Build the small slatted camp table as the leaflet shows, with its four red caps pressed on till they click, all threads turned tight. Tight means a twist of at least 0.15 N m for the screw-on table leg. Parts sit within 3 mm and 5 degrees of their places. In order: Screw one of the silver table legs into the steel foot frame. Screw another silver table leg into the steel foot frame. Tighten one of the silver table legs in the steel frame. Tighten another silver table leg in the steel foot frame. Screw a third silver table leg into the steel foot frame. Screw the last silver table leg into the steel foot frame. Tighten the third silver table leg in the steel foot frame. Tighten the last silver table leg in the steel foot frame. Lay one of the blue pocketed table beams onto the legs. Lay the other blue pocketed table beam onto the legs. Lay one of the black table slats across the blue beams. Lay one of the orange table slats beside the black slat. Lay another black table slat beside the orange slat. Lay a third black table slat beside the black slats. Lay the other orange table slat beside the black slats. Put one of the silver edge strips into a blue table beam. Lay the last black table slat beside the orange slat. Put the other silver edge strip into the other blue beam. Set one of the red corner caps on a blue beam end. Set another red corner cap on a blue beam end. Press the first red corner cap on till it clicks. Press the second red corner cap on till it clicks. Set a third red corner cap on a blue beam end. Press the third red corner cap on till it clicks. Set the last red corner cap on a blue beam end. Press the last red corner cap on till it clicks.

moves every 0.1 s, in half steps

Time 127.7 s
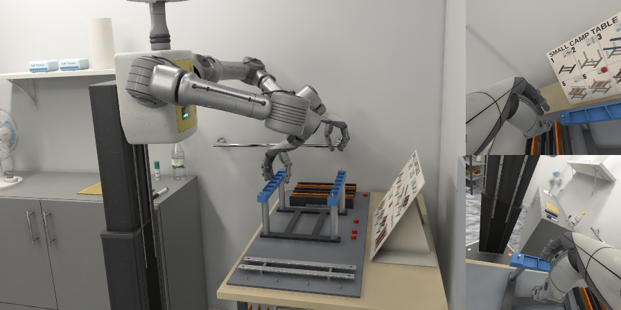C513 R533619641494600498427497568059t512513634i525589635m507588635r488589631e533548551 L595610699501600499401500487016t516466634i525433636m507433636r489432632e517532765

R504506365496556509500 L469592526502430500500
R505530369496556509500e442504362 L469592526502428500500e519584469
R505552375496554507500e433510378 L469594526502428500500e518584465
R504566382496552507500e430520398 L469594526502428500500e515584459
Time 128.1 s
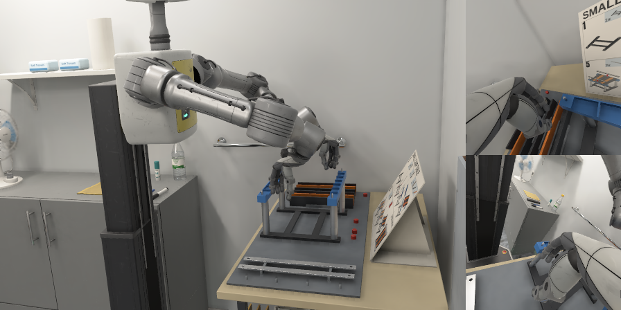C513 R534624618488599499455496589059t512513634i525589635m507589635r488589631e522549521 L590627704501600500416500445016t516466634i525433636m507433636r489432632e519548760

R503576386498550507500e424528409 L469594524502428500500e510586456
R504578390498550507500e423528422 L469592524502428500500e508584455
R503572401497546505500e433524438 L470586522500436502500e504576456
R502560415497538503500 L476576518500446502500e503564460
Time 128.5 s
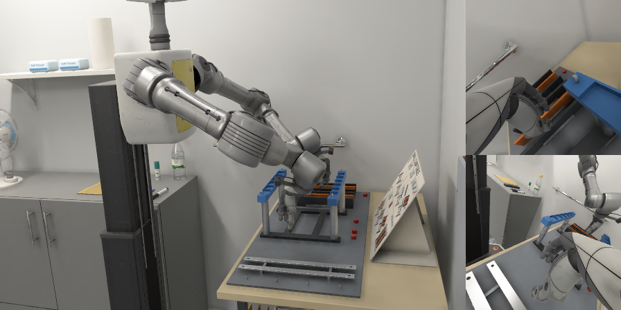C513 R535641593483598502494496600059t512513634i525589635m507589635r488589631e506554504 L584648710500600500457500410016t516466634i525433636m507433636r489432632e520565752

R501546438497528503500 L483560514502462500500
R500532457499520502500 L490546509502478500500
R498516476498512500500 L497528503
R498506490 L498510500500498500500
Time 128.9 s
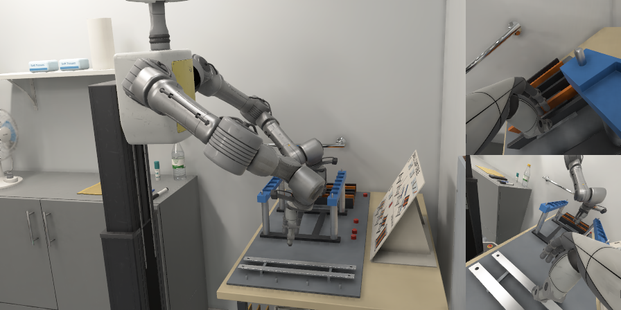C513 R536648585482598503507498600059t512513634i525589635m507589635r488589631e499556498 L582657712500600501470501404016t516466634i525433636m507433636r489432632e519573748

hold
hold
L498498499
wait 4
R498498500
hold
hold
R498498500
Rt500499500i499502500m500498500
